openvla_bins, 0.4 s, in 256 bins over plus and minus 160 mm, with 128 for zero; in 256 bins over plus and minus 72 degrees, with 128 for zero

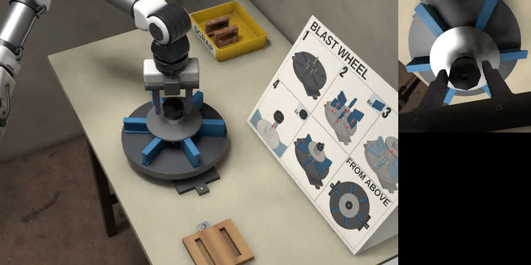R -56 -55 1283, 0 68 74, 100 -4 4, 55. Base. Camera 1036, 0 -68 -73

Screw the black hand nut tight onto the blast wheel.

128 128 128 128 115 114 71 128 128 128
